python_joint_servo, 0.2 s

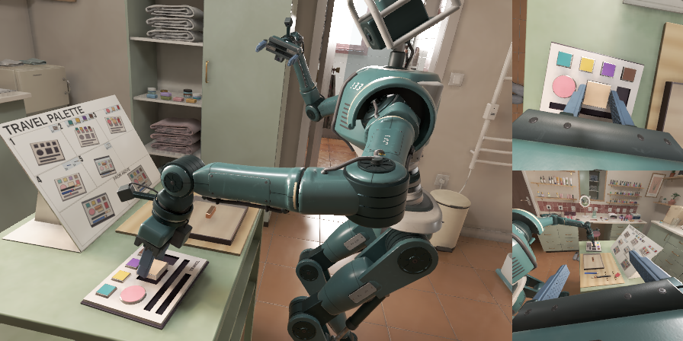R joints 51 47 1 111 -58 85 -38, 391 -196 413, 15 96 -24, 95 -8 29, 110. L joints 41 79 -48 91 -100 64 5, 475 502 41, 34 -2 -94, -6 -100 0, 43. Torso joints 344. Base. Camera 191 988 460, 18 -91 -37, -97 -22 8
right.servo_j([0.883, 0.829, 0.012, 1.933, -1.013, 1.476, -0.669])
right.gripper.move(0.110)
left.servo_j([0.715, 1.385, -0.839, 1.580, -1.742, 1.113, 0.093])
left.gripper.move(0.043)
torso.move(0.344)
base.move(0.000, 0.000, 0.000)

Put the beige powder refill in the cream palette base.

left.servo_j([0.708, 1.381, -0.843, 1.575, -1.746, 1.102, 0.093])
left.gripper.move(0.038)
